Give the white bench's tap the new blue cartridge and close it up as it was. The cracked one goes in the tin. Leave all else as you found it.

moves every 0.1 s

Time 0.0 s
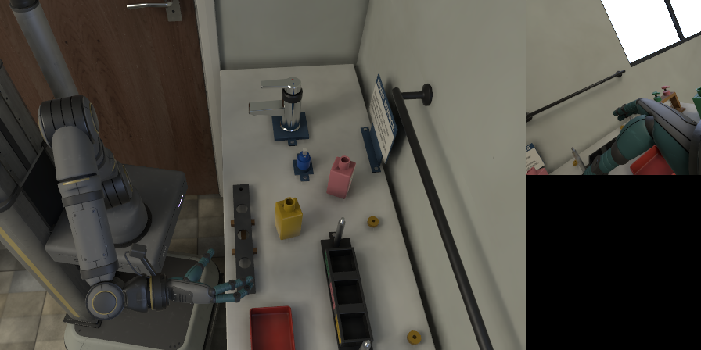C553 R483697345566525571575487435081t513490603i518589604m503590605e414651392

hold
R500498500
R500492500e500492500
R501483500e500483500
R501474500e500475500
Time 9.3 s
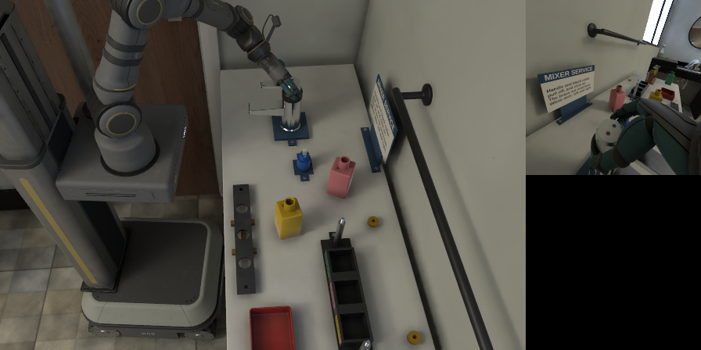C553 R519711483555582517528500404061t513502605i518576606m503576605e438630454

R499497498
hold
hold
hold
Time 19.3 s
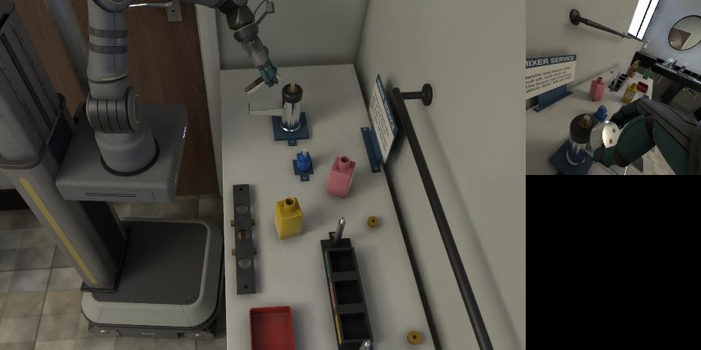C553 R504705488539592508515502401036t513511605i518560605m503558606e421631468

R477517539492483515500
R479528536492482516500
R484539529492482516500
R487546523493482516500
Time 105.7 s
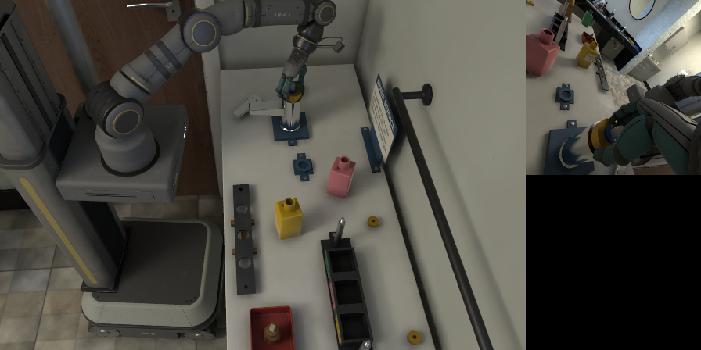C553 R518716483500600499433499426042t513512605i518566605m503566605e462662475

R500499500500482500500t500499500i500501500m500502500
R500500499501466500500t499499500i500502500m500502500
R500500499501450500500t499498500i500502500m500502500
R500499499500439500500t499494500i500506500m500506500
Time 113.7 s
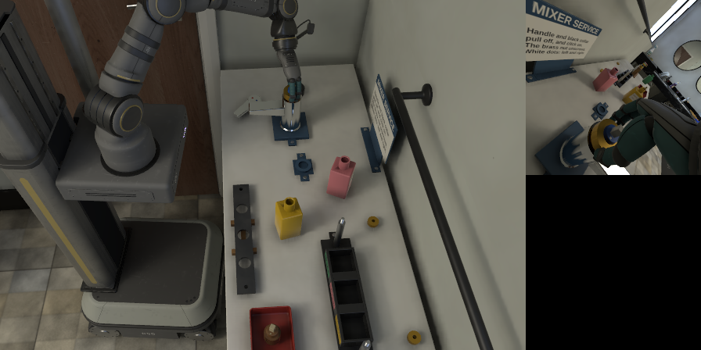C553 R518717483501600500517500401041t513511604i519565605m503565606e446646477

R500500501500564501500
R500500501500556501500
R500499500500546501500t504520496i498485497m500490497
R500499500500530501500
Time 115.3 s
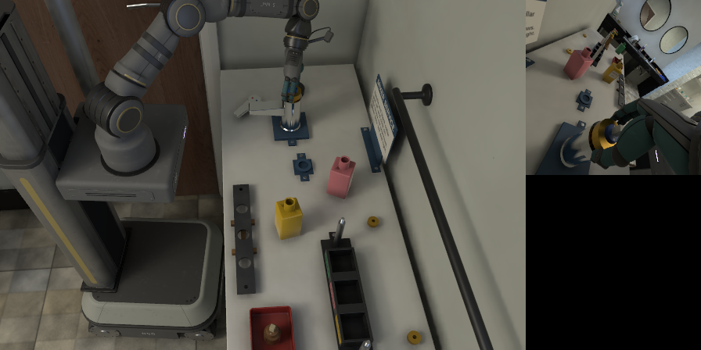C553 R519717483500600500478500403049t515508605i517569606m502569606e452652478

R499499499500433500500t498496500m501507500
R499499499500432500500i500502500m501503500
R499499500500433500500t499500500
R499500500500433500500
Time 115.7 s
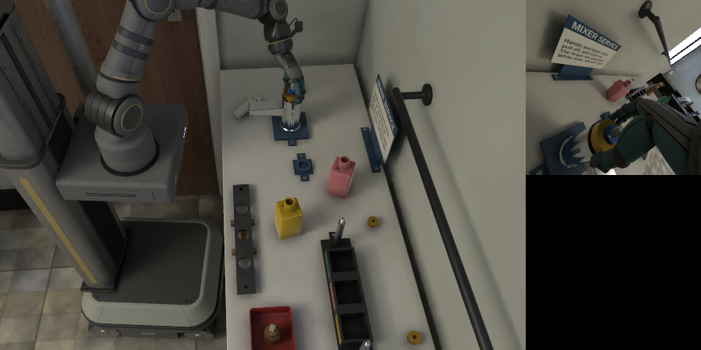C553 R519716483500600500553500415058t513504605i517574606m504575606e439638471

R499500500500433500500
R499500500500434499500
R499500500501440499500
R500500500501446500500
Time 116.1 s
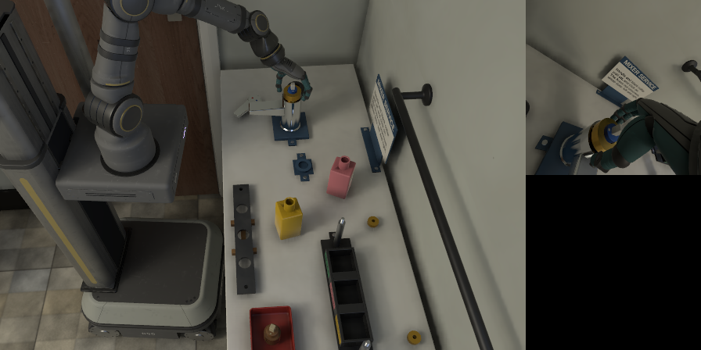C553 R518717483499600500597500475057t513504605i517574606m504575606e432629458

R500499500501451500500
R501499499500456500500
R502498498500460499500
R502499498500462499500
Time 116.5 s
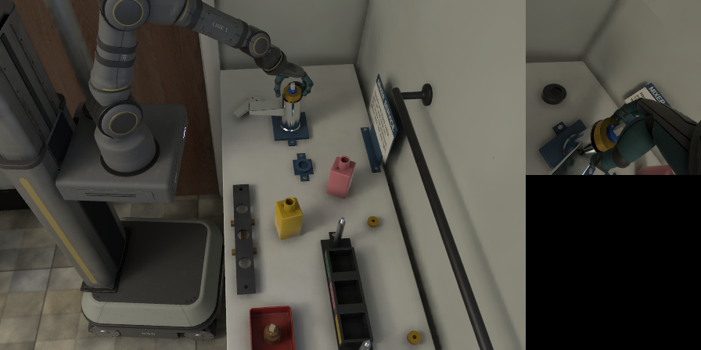C553 R518717483499600499596501528057t513505605i517574606m504575606e433628449

R502499499501460499500
R502498500501456500500
R502498501502452500500
R502497501502446500500
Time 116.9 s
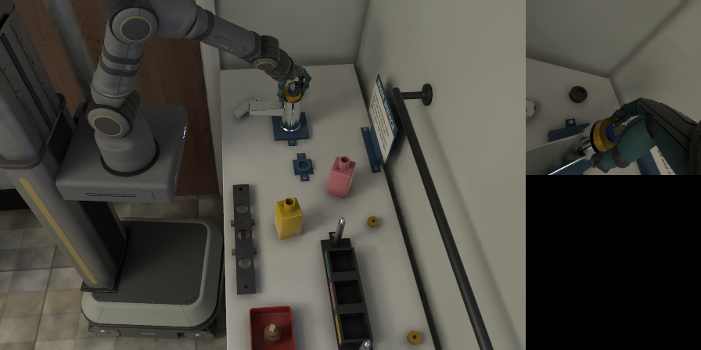C553 R518717483499600499572502569057t513505605i517574606m504575606e439629440

R501498500502440500500
R501498499502435500500
R501499499501433500500
R501500498501433500500
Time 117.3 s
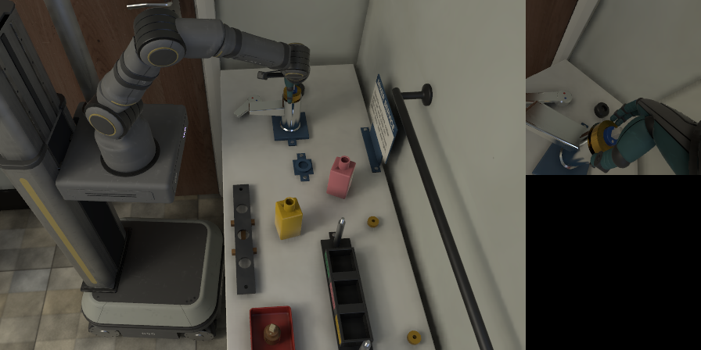C553 R518716484500600500508500600057t513505605i517574606m504575606e453637432

R500501498500434500500
R499501498500434500500
R499501498500434500500
R500500498500434500500
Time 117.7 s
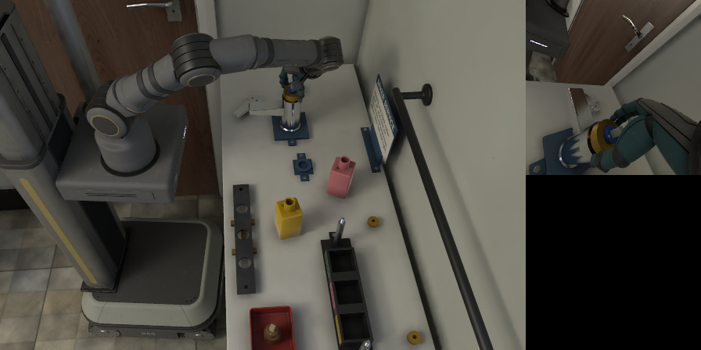C553 R518717484500600500436500577057t513505605i517574606m504575606e468652435

R500500499499435500500
R500500499499443501500
R499499500499453501500
R499499500499469500500
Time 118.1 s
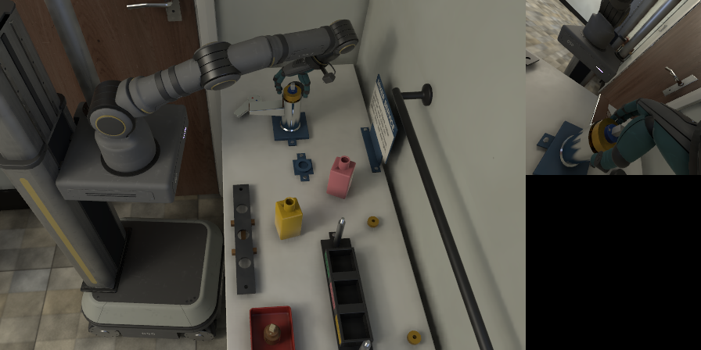C553 R519717483500600500402500519057t513505605i517574606m504575606e475665447

R499499500499483500500
hold
hold
hold
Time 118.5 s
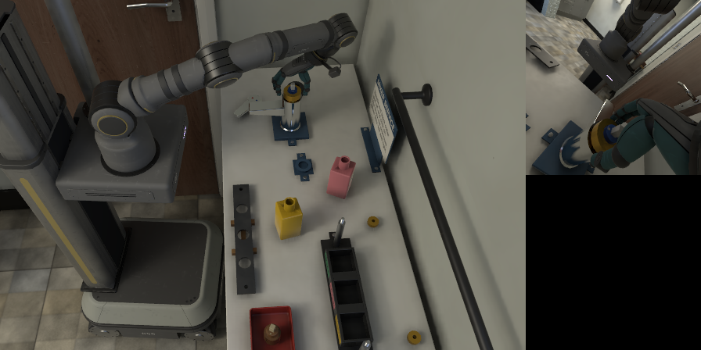C553 R518717483500600499400500505057t513505605i517574606m504575606e475667451

Rt500502500m500498500
Rt500505500i500497500m500495500
hold
Rt499504500i500497500m500495500
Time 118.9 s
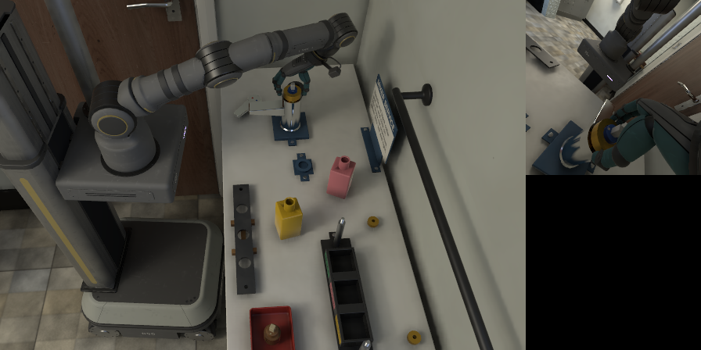C553 R518717483500600499400500505051t513508605i517572606m504571606e475667451

Rt499504500i500496500m500495500
Rt500504500m500494500
Rt500499500i500496500m500494500
Ri500495500m500499500
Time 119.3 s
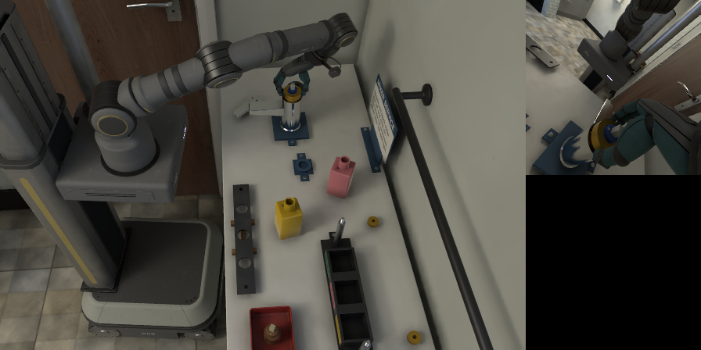C553 R518717483500600499400500505045t513510605i517568606m504566606e475667451

Rm500500499
Rt500503500i500498500m500497499
Rt500511499i500494499m500494499
Rt501519497i500489498m500492498
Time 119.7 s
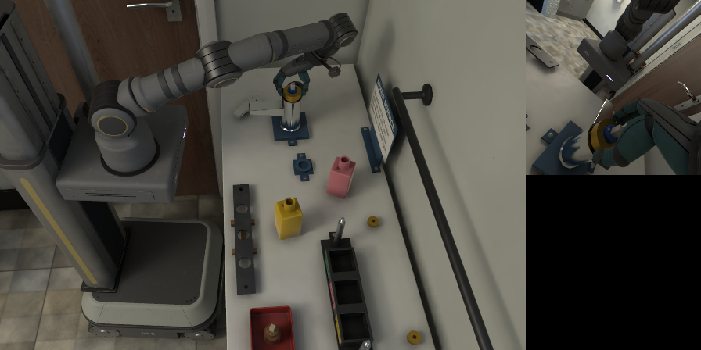C553 R518717484500600499400500505043t513510605i517566606m504565605e475667451

R500499499500501500500t501521496i500486497m500492498
R500499499500510500500t502521496i500485497m500490498
R500499499501522500500t502521496
R500499499501539500500
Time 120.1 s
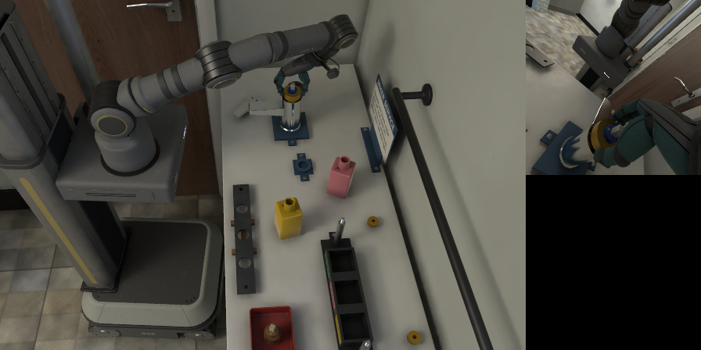C553 R518717484500600499401500514041t512511604i518565605m503564605e475666449

R500499499500553500500
R500499499500562500500
R500499498500566500500
R500499498501567500500
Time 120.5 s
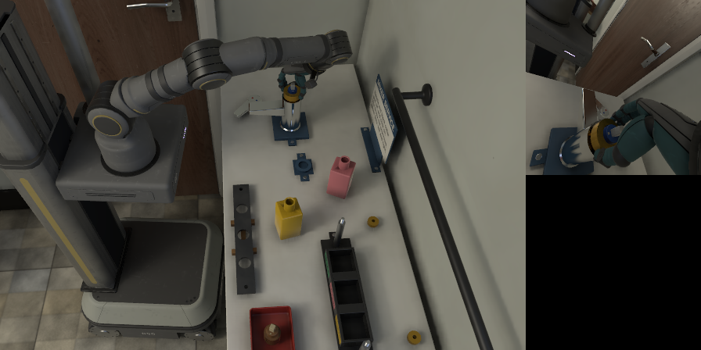C553 R518717484500600499429501571041t512511604i518565605m503564606e469654436

R500499498501567500500e458453481
R499499498501567500500
R499499499500567500500
R499499498500567501500
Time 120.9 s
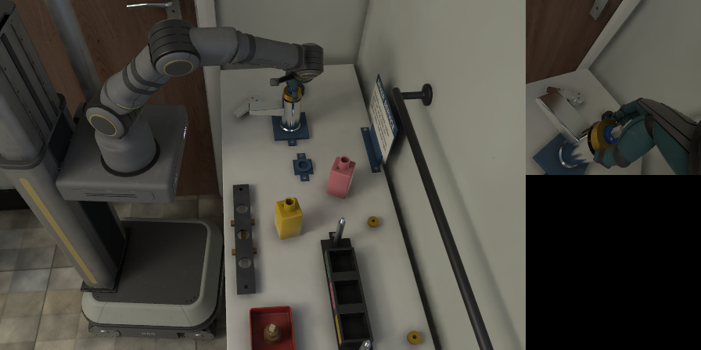C553 R519717484500600500498500600041t511511604i518565605m503564606e455639431

R499499498500567500500t504522496
R499500498500564500500
R498500498500560500500
R498500498500554500500
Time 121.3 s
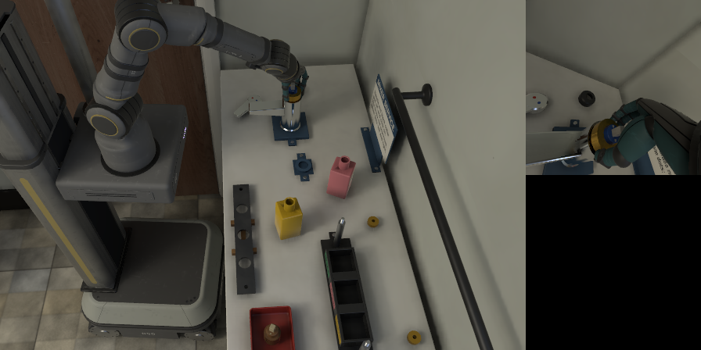C553 R519717483499600499566501575041t511511604i518565605m503564606e441630438

R498499499501547499500
R498499500501541499500
R498499500501538499500
R498500500500539500500
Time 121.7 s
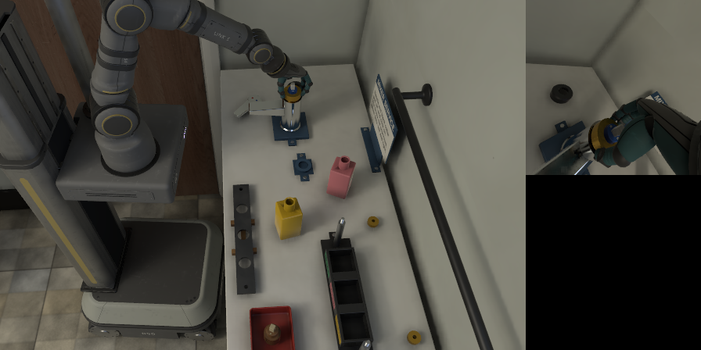C553 R519717483499600500595501533041t512512604i518566605m503565606e434628447

R499499500500542500500t505520496i498485497m501490497
R499499500499545499500
R499499500499551499500
R500499501499558499500
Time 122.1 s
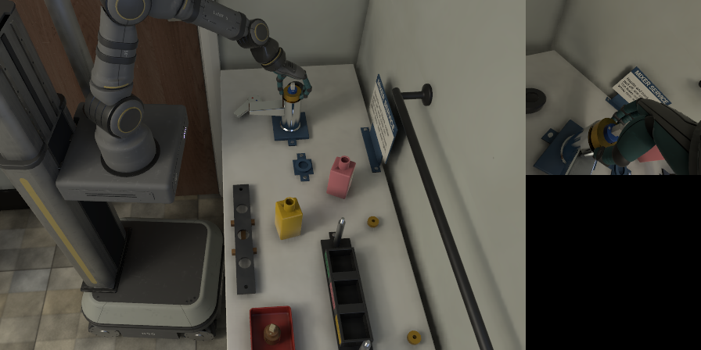C553 R518717483499600501598501483041t514512604i517566605m503564605e432629456

R500499501499563499500
R500499501499566499500
R500499501499567499500t501521496
R500499501499567500500
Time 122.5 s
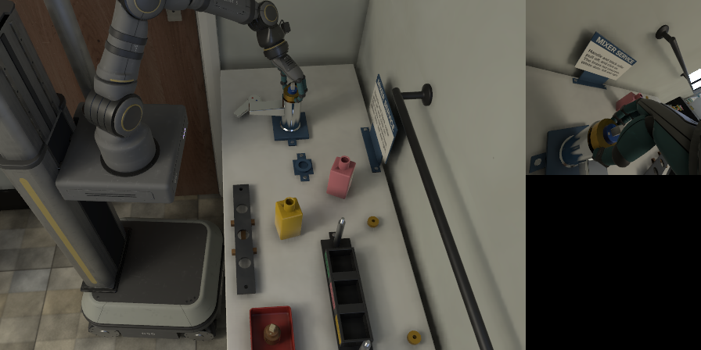C553 R518717483500600501561500421041t514511604i517565605m503564605e437636470

R500499501500566500500
R500499501500566500500
R500499501500566500500
R500499501500565500500
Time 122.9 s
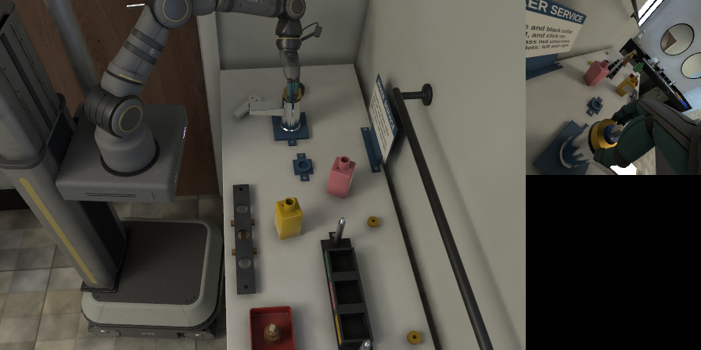C553 R518717483501600500489500401041t512511604i517565605m503564605e449650478

R500499501500557501500
R500499500500547501500
R500499500500530501500
R500499500500516501500
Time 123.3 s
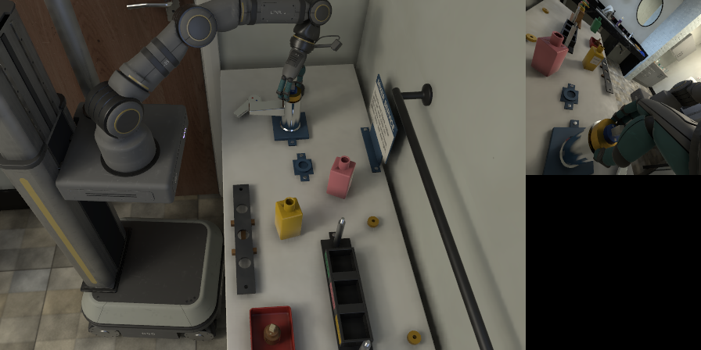C553 R518717483500600500437500423041t512511604i517565605m503564605e460661477

hold
hold
hold
R501499500500499500500t502517497i500488498m501492498
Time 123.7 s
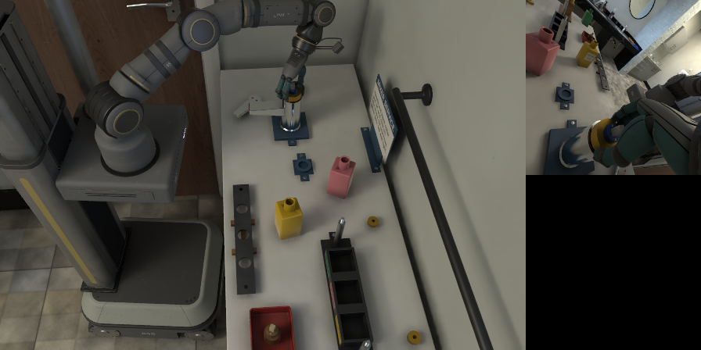C553 R518717483500600500432500426041t513511604i517565605m503564605e462662476

R501499500500496500500t501507500i500496500m500497500
R501499500500490500500t500499500i500501500m500501500
R501499499500482500500m500501500
R501499499500466500500t500498500i500501500m500501500
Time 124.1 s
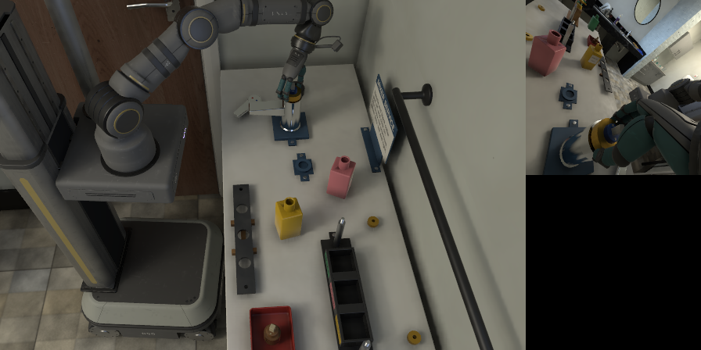C553 R518717483500600500440500420044t513510604i517568605m503566606e460661477

R500499499500451500500t500497500i500501500m500502500
R500499500500440500500t500495500i500504500m500505500
R499499500500435500500t500494500i500508500m501509499
R499499499500433500500t500496500i500506500m501507499
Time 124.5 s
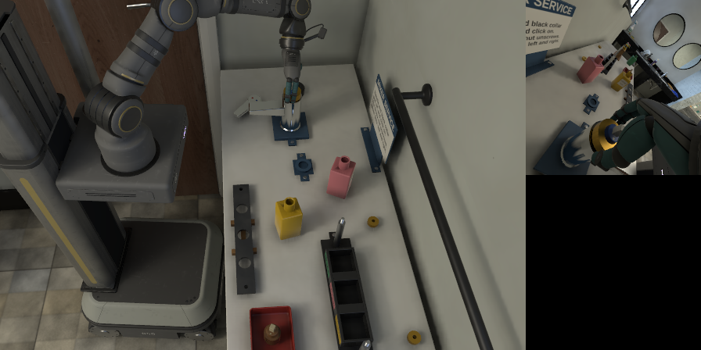C553 R519717483500600500497500400053t513506604i517572605m503571606e448649478

R499499499500433500500t500499500i501502500m501503500
R499500500500433500500
R499500500500433500500m500499500
R499500500500433500500
